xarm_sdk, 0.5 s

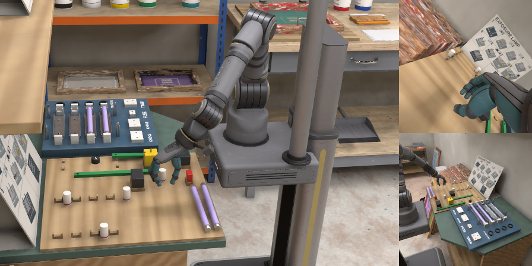R 362 316 89, 1 0 -100, 100 2 1, 23, tips 13 22 105, 18 57 106, 3 57 106. Base. Camera 558 1709 969, -18 -87 -46, -98 17 5
arm.set_servo_cartesian([362.0, 315.7, 88.7, 179.7, 0.1, 91.4])
arm.set_gripper_position(243)
arm.move_thumb(13.0, 21.5, 104.5)
arm.move_index(18.1, 56.9, 105.6)
arm.move_middle(3.3, 57.4, 105.6)
base.move(0.0, 0.0, 0.0)

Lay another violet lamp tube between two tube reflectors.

arm.set_servo_cartesian([273.9, 342.0, 73.2, 179.8, -0.1, 91.6])
arm.move_thumb(13.1, 21.3, 104.5)
arm.move_index(18.0, 56.3, 105.6)
arm.move_middle(3.4, 56.8, 105.5)
base.move(0.0, 0.1, 0.0)
